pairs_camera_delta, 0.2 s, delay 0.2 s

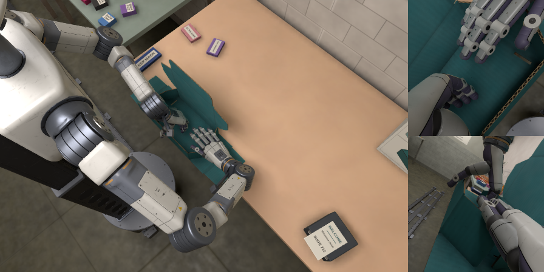R 3 70 1191, -33 4 94, -52 -84 -15, 28, tips 53 105 74, 27 143 96, 4 153 102, -17 144 97, -40 123 85. L -126 -14 1204, -28 52 81, -84 27 -47, 75, tips 15 -2 124, 21 -91 125, 4 -93 125, -12 -94 121, -28 -95 106. Camera 1933, -7 -38 -92

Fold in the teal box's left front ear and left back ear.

R: position x=-2 y=+9 z=+14 rotation rx=-2.0 ry=+0.0 rz=+0.6 grip=+7 thumb thumb_x=+9 thumb_y=-7 thumb_z=+4 index index_x=+1 index_y=+0 index_z=+0 middle middle_x=+0 middle_y=+1 middle_z=+0 ring ring_x=+0 ring_y=+0 ring_z=+1 little little_x=-4 little_y=-6 little_z=+6 | L: position x=-21 y=-19 z=-45 rotation rx=-0.4 ry=-0.8 rz=+0.2 grip=-37 thumb thumb_x=+1 thumb_y=-21 thumb_z=-2 index index_x=+0 index_y=+14 index_z=-1 middle middle_x=+0 middle_y=+11 middle_z=-1 ring ring_x=+0 ring_y=+12 ring_z=+0 little little_x=+0 little_y=+11 little_z=+3
